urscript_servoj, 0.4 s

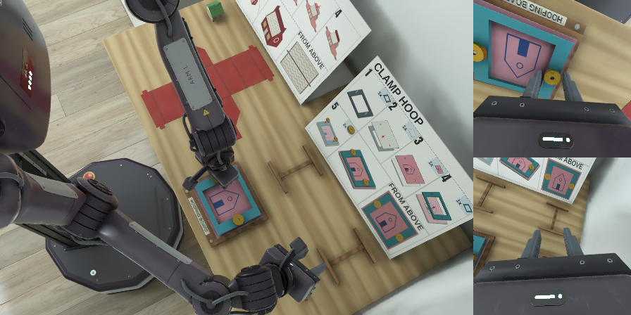R joints 13 -9 45 85 -47 -57 137, 580 -336 186, 67 21 -71, 56 -77 30, 40. L joints 66 -15 -131 51 -49 1 -162, 411 -72 44, 0 0 -100, -54 84 0, 37. Torso joints 920. Base. Camera 381 -424 1134, 8 34 -94, 99 -16 2
servoj([0.2332, -0.1586, 0.7940, 1.4755, -0.8290, -0.9894, 2.3957]) # right
rq_move(163) # right
servoj([1.1583, -0.2661, -2.2922, 0.8917, -0.8585, 0.0226, -2.8290]) # left
rq_move(169) # left
set_torso([0.920])
set_base([0.000, 0.000, 0.0000])

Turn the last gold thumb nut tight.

servoj([0.2323, -0.1600, 0.7946, 1.4779, -0.8303, -0.9897, 2.3961]) # right
servoj([1.1301, -0.2516, -2.2266, 0.8731, -0.8984, -0.0207, -2.6696]) # left
set_base([0.000, 0.000, -0.0001])
